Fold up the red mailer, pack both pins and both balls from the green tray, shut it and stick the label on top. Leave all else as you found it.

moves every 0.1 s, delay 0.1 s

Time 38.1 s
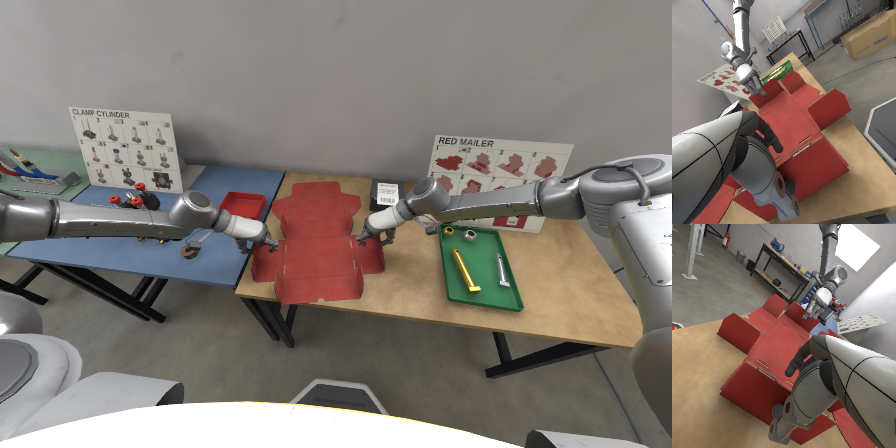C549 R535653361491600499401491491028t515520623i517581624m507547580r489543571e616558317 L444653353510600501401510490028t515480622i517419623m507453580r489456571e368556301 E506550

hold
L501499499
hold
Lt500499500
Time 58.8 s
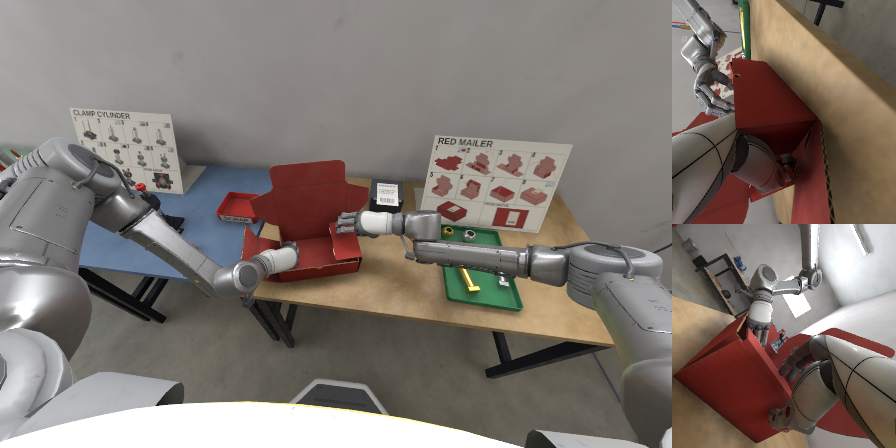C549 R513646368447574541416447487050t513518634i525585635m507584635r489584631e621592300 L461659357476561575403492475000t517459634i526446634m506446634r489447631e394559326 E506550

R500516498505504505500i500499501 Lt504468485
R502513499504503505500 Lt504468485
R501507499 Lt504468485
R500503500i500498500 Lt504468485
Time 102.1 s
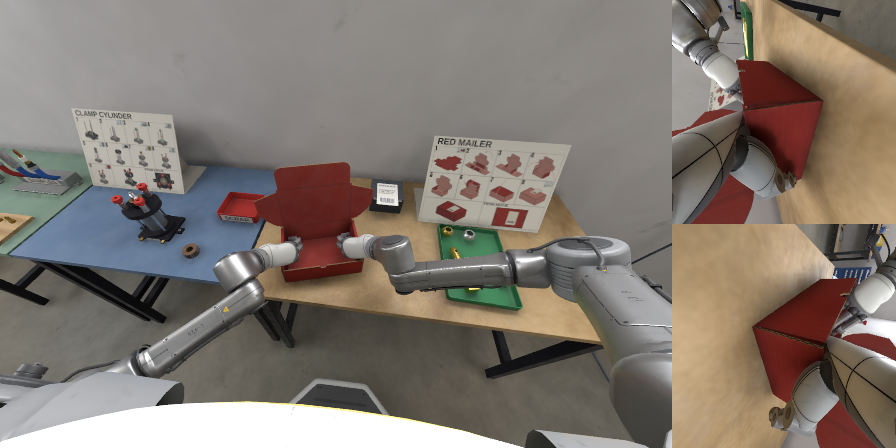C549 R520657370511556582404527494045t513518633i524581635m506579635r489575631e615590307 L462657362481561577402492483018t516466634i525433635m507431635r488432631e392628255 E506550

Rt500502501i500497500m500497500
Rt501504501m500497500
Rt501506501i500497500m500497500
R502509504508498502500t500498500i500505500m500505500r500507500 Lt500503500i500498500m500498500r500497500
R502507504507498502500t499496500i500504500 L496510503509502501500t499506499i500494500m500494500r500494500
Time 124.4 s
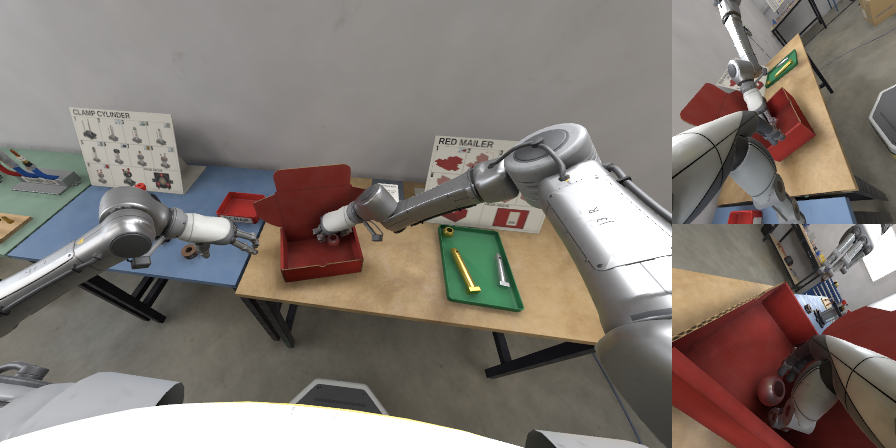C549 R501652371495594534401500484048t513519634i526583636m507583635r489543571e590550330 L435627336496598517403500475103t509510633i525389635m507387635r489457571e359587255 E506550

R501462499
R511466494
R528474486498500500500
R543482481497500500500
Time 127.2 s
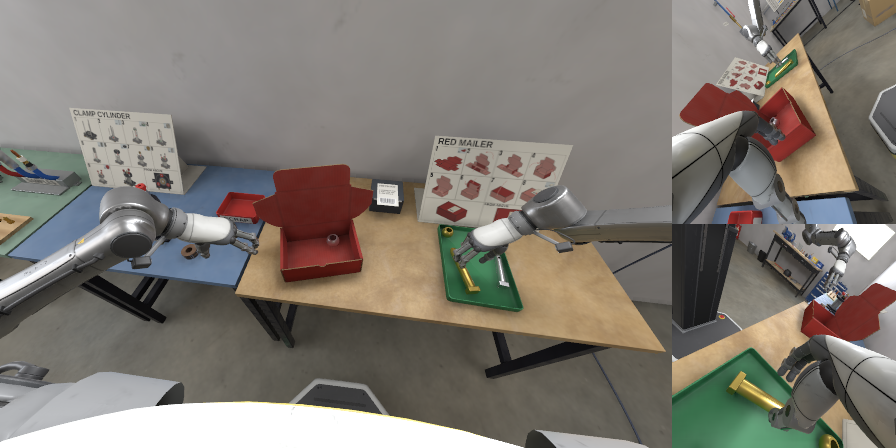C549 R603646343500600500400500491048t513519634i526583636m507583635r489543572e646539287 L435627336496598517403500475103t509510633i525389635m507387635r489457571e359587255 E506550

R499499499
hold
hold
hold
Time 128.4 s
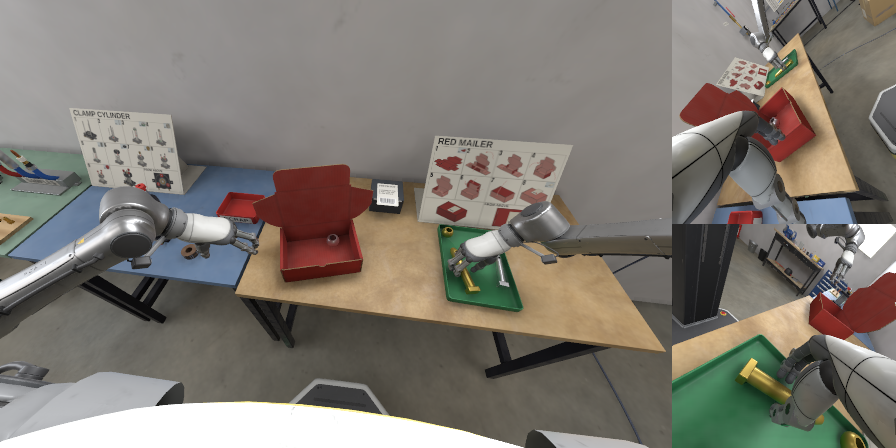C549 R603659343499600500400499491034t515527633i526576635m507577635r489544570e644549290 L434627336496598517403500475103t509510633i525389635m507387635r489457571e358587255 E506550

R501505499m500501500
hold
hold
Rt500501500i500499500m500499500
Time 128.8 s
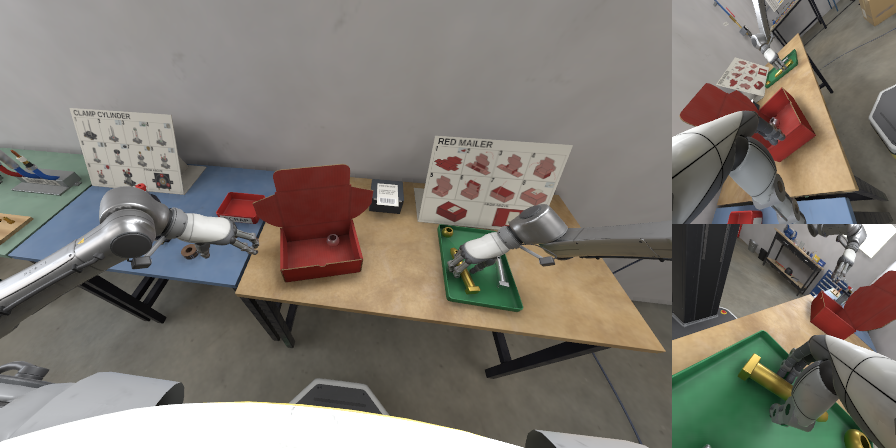C549 R603661343499600500400499491038t514524634i526578635m507578635r489543571e644550290 L434627336496598517403500475103t509510633i525389635m507387635r489457571e359587256 E506550

Rt501504500i500496500m500495500
hold
Ri500495500m500495500
Rt500503500i500495500m500495500
Ri500495500m499500500
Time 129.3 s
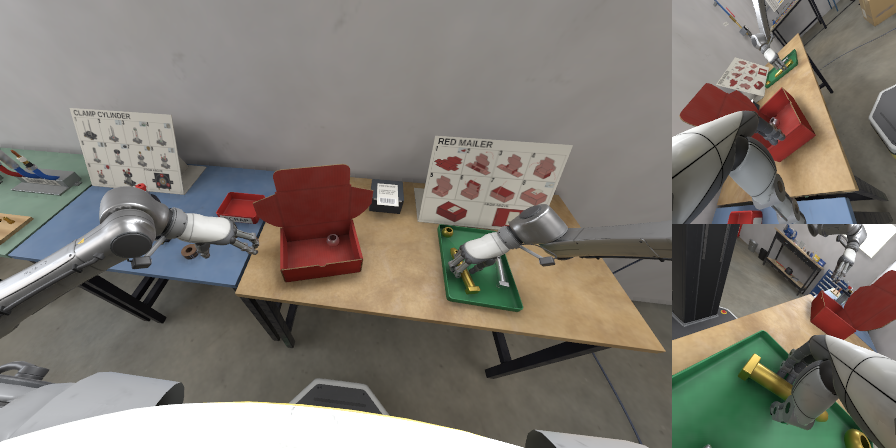C549 R603661343499600500400499491031t515527634i526574635m507573635r489543571e644550290 L434627336496598517403500475103t509510633i525389635m507387635r489457571e359587256 E506550

Rt500503501i500495500m500501500
Rt500503501i500499500
Rt501504500
R501501499t501505500
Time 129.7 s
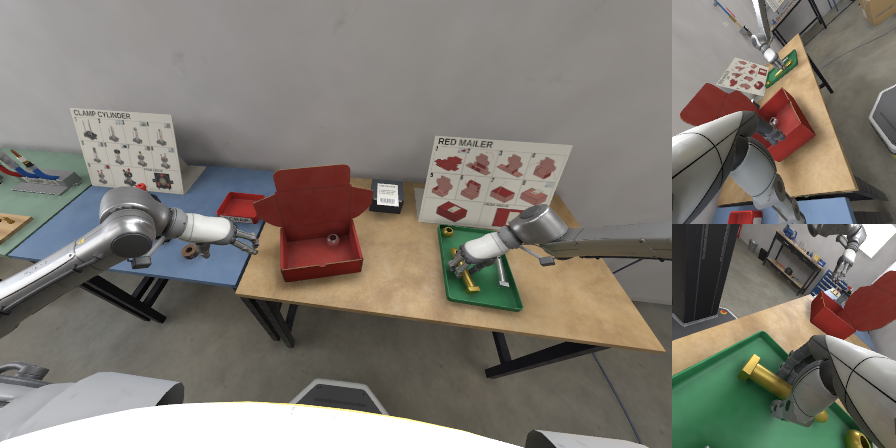C549 R603660343500600500400500491027t515530635i526573636m507574635r489543571e644550291 L434627336496598517403500475103t509510633i525389635m507387635r489457571e359587256 E506550

Rt501506500i500499500
hold
Rt501506500
Rt501507499i499499499
Rt501507499
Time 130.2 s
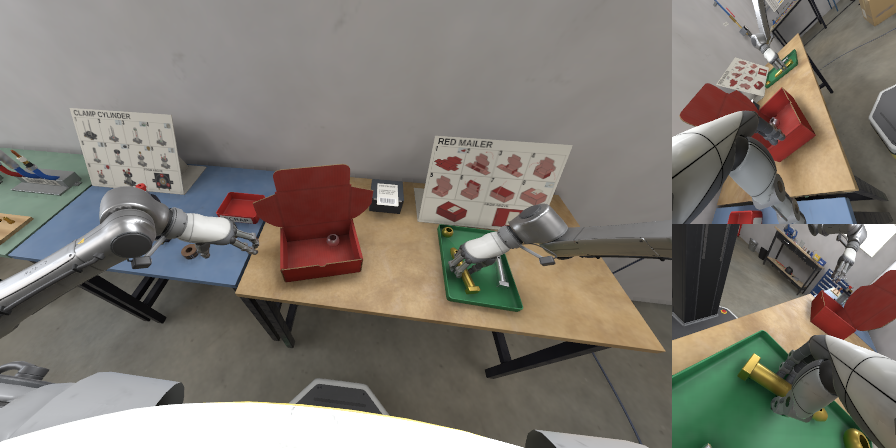C549 R604660343500600500400500491024t516533635i526573636m507574635r489543571e644550291 L434627336496598517403500475103t509510633i525389635m507387635r489457571e359587256 E506550

Rt501507499
Rt501505498i500496499m500498499
Rt501515495i499491498m500492497r500500497
Rt503525490i498486496m499487495
Rt503528489i498485496m499486495r500500497
Rt503527489r500500497
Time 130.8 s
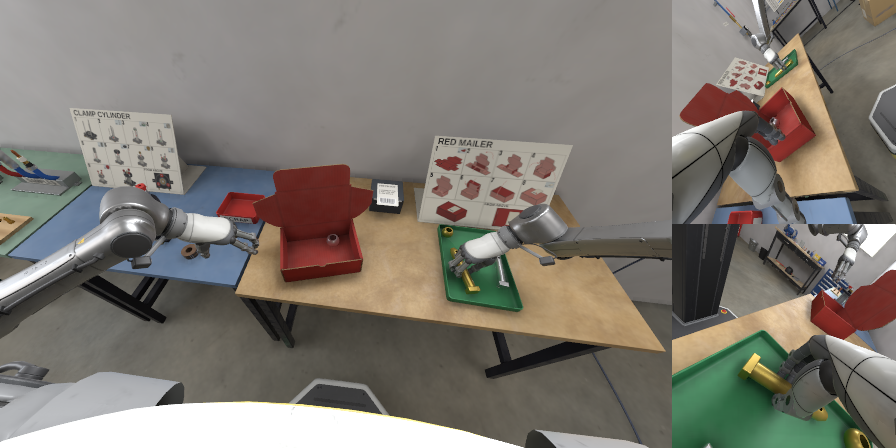C549 R604661343500600500400500491019t516537634i525572635m507573635r489543569e644550291 L434627336496598517403500475103t509510633i525389635m507387635r489457571e358587256 E506550

Rt503527489m500488496r500500497
Rt503527489r500500497
Rt502527489r500500497
Rt502527489r500501497
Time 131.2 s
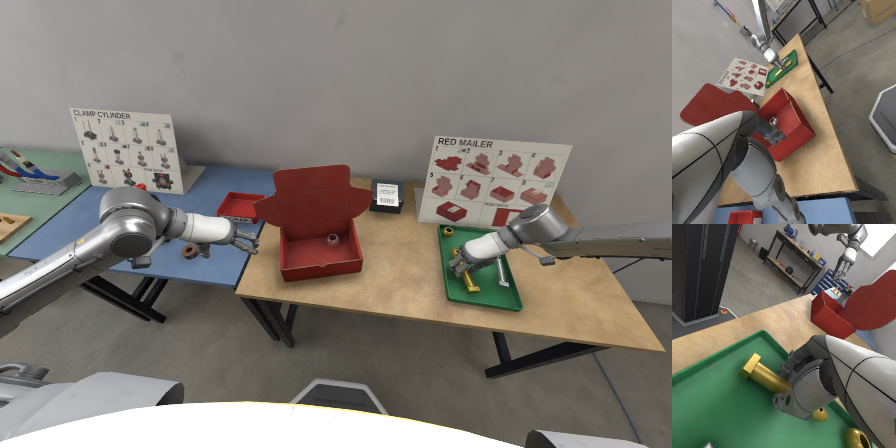C549 R604661343500600500400500491018t516538634i526572635m507572635r489543565e644550291 L434627336496598517403500475103t509510633i525389635m507387635r489457571e358587256 E506550

R499499498t502527489r500501497
R499493498t502527489r500501497
R500485499t502527489r500501498
R500475500t502527489m499488495
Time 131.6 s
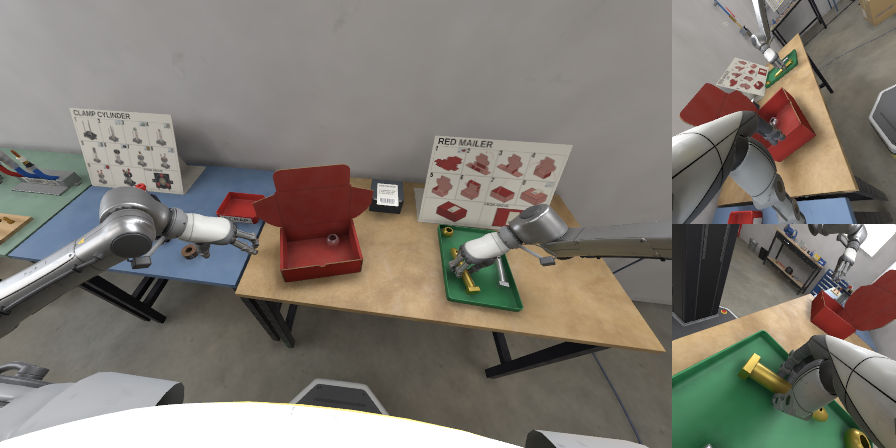C549 R603659342500600500400500491018t516538634i526572635m507573635r489545562e644548290 L434627336496599517403500475103t509510633i525389635m507387635r489457571e358587255 E506550

R499469499t502527489r500502499
R499462499t502527489
R499463499t502527489
R500475499t502527489
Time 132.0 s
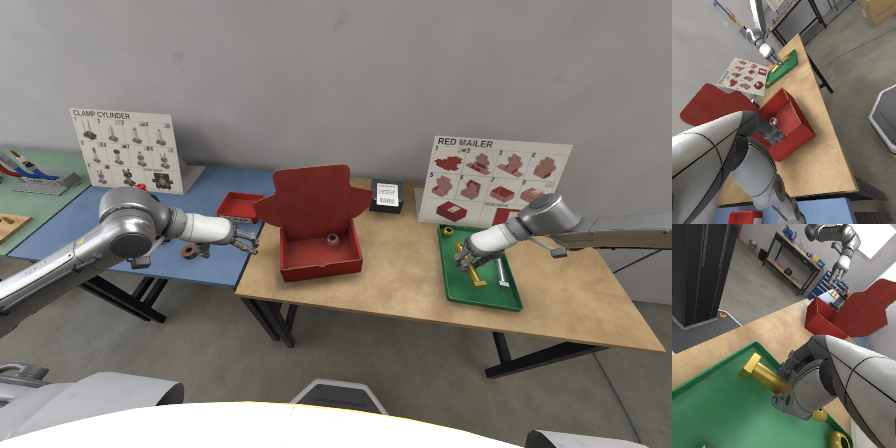C549 R603647343500600500400500491018t516538634i526572635m507572635r489547560e646539286 L434627336496598517403500475103t509510633i525389635m507387635r489457571e358587255 E506550

Rt502527489
Rt502527489
Rt502527489
R496495499500501500500t502527489
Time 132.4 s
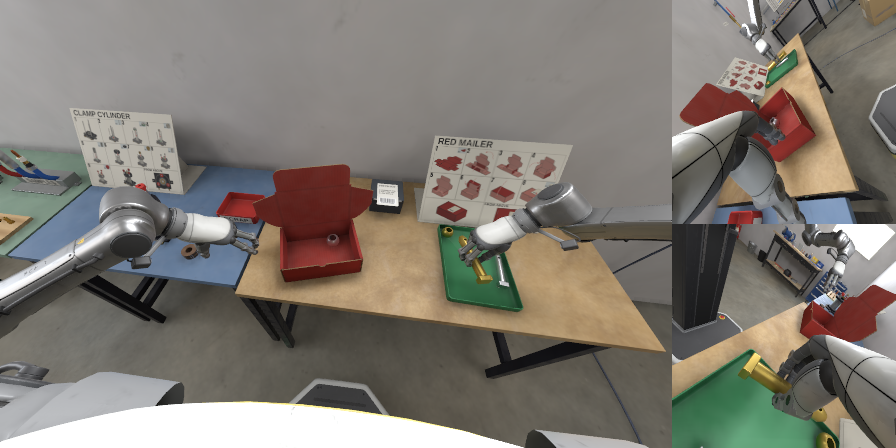C549 R604644343500600500400500491018t516538634i526572635m507572635r489547560e647538286 L434627336496598517403500475103t509510633i525389635m507387635r489457571e358587255 E506550

R480486500500506500500t502527489
R464478501499511499500t502527489
R454478502499514498500t502527489e492481509
R452482503499517498500t502527489e489482513
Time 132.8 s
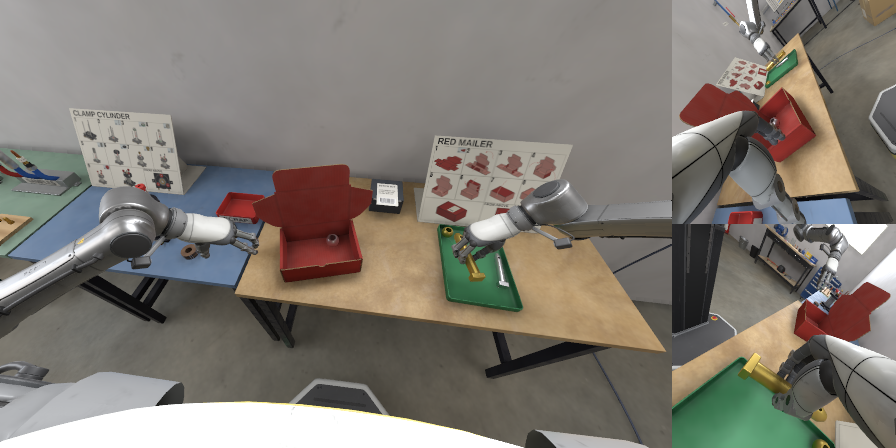C549 R594639343501600499400501502018t516538634i526572635m507572635r489547560e645533287 L434627336496598517403500475103t509510633i525389635m507387635r489457571e358587255 E506550

R452486505499518499500t502527489e487485516
R455488505499518499500t502526489
R456490505499518499500t502526489
R456491504499519499500t501526489
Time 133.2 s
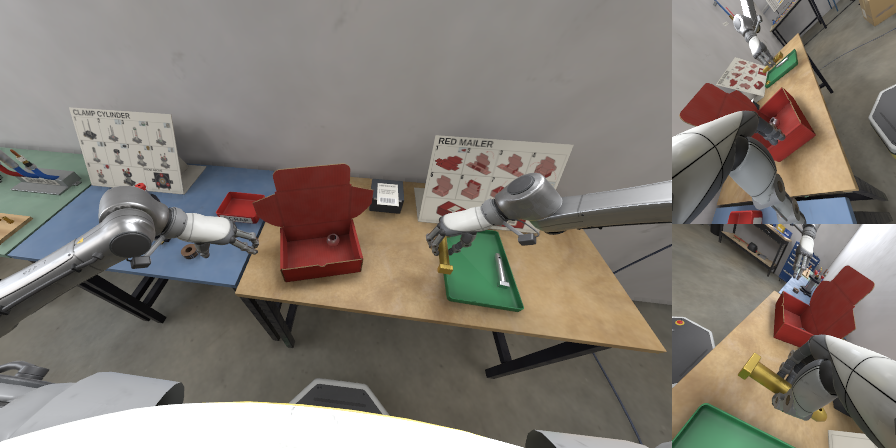C549 R575634345503600496404504527018t516538634i526572635m507572635r489547560e639525294 L434627336496598517403500475103t509510633i525389635m507387635r489457571e358586255 E506550

R455493505499519499500t501526489
R455493505499518498500t501526489
R456494505499518498500t501526489
R456495505500518498500t501526489
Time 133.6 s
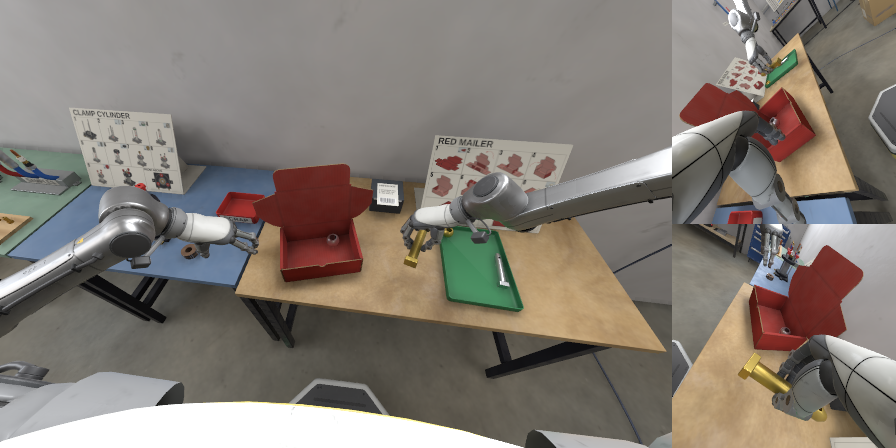C549 R556632347504600492415508552018t516538634i526572635m507573635r489547560e624517307 L434627336496598517403500475103t509510633i525389635m507387635r489457571e358586255 E506550

R457496504500518499500t501526489
R457496504499518499500t501526489
R456497504499518498500t501526490
R455497504499518498500t501526490
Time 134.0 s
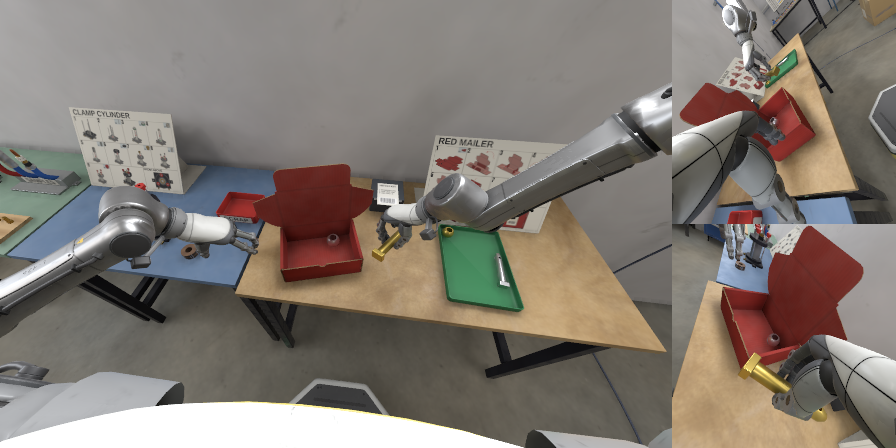C549 R538631349504599489432511572018t516538634i526572635m507573635r489547560e604511318 L435627336496598517403500475103t509510633i525389635m507387635r489457571e358586255 E506550

R455498504500518498500t501526490e446495520
R454499504500518498500t501526489e450505518
R453501503500518498500t501526489e456511516
R452502502499518498500t501526489e458517515
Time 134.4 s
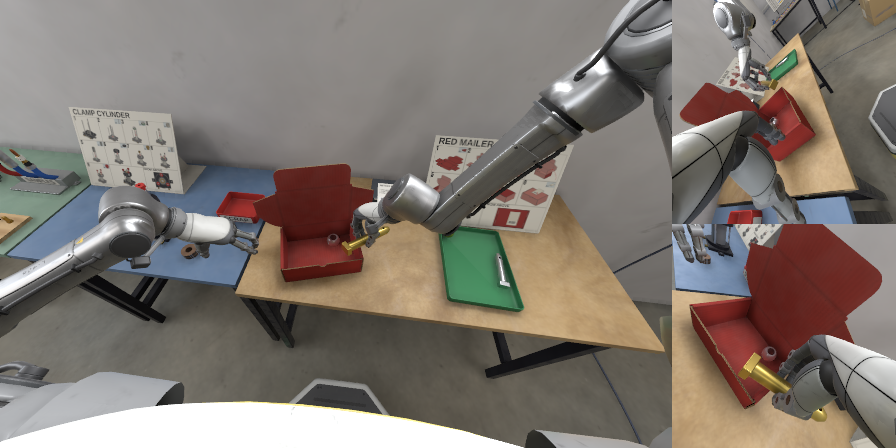C549 R519632351504599486454514587018t516538634i526572635m507573635r489547560e583511326 L435627336496599517403500475103t509510633i525389635m507387635r489457571e359586255 E506550

R451504501499517498500t501526489m499487495e452517513
R449505501500516499500t501526490e443511509
R450509498500514499500t501526490
R454513497500511499500t501526490
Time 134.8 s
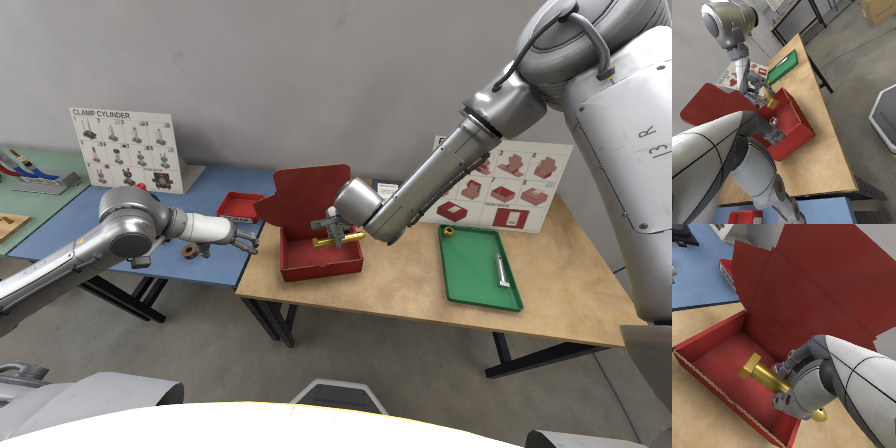C549 R499635351503598483477517596018t516538634i526572635m507573635r489547560e562516329 L435627336496599517403500475103t509510633i525389635m507387635r489457571e359586255 E506550

R472522497t501526489
R490530498t500526489
R501535499501500501500t500526489e505544508
R502534499t500526490e512550507
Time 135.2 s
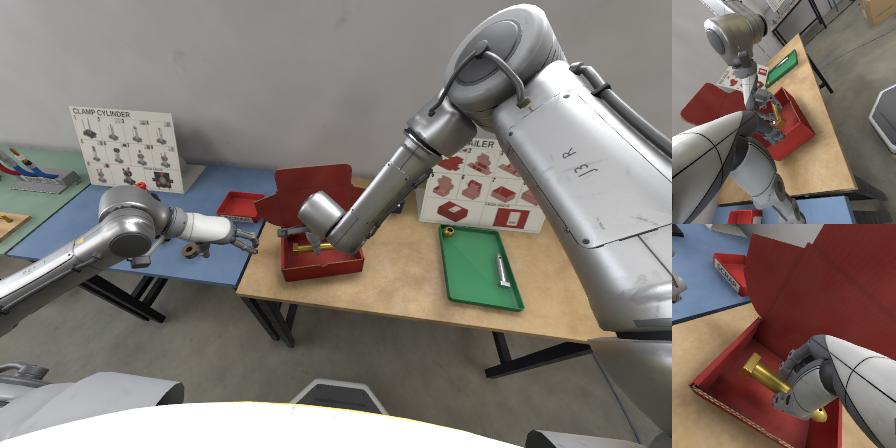C549 R489646350503598482484518597018t516538634i526572635m507573635r489547560e555530332 L435627336496599517403500475103t509510633i525389635m507387635r489457571e360586256 E506550

R501526499t500526490e512543504 Le501501501
R500517499t500526490e509529502
R500511499t500526489e506521501
R501509498t500526489e506521500 Le501501502
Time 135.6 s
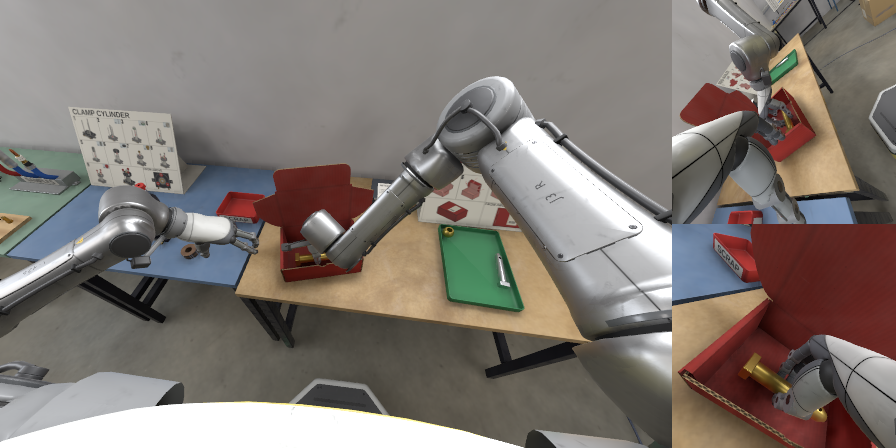C549 R489657350503598482484518597018t516538634i526572635m507573635r489547560e559543333 L435627336496598517403500475103t509510633i525389635m507387635r489457571e359586255 E506550

R501504499t500526489
Rt500526490
R501498499t500526490
Rt500526490
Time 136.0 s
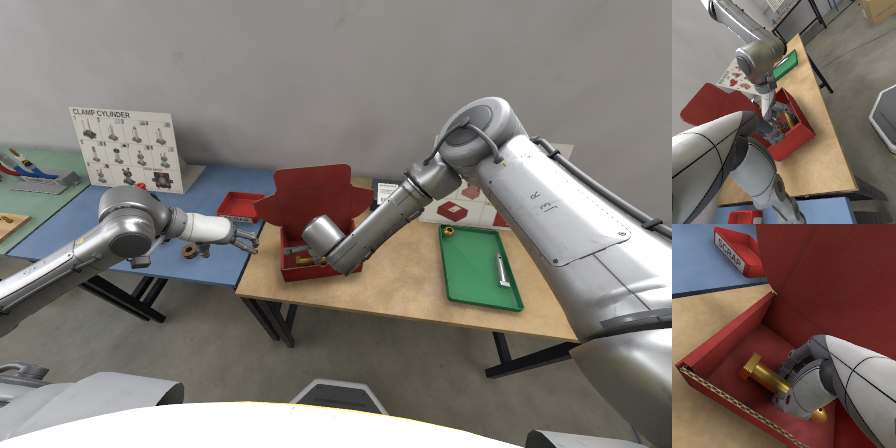C549 R489659350502598482484518597018t516538634i526572635m507573635r489547560e560547333 L435627336496598517403500475103t509510633i525389635m507387635r489457571e359587255 E506550

Rt500526489
Rt500526489
Rt500526489
R502498499t499526490
Rt499525490
Rt499525490
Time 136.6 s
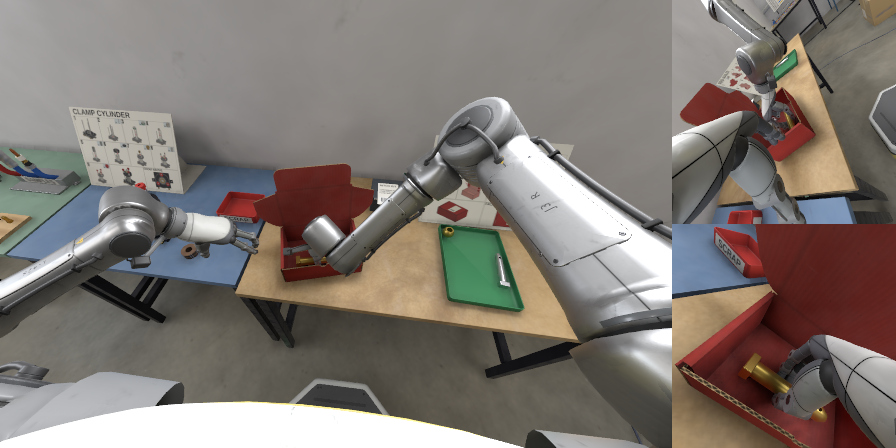C549 R489659350502598483484517597018t516538634i526572635m507573635r489547560e561547333 L435627336496599517403500475103t509510633i525389635m507387635r489457571e359587255 E506550

Rt499526490
Rt499526490
R501499499t499513495i499493498m500493497
Rt500500499i500500501m500499500
R501498499t500499500i500501500m500501500
hold
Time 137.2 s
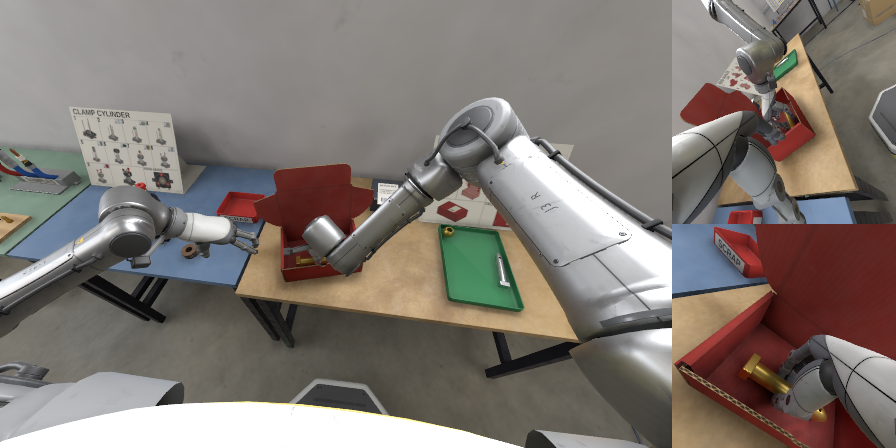C549 R489659350502598483484517597021t516535634i526572636m507573635r489547560e561547333 L435627336496598517403500475103t509510633i525389635m507387635r489457571e359587256 E506550

R501493499t500501500i500502500m500501500
R501484499i500502500m500502500
R501474499t500499499i500503500m500503500
R501467499t499496500i500502500r500498503e499470499
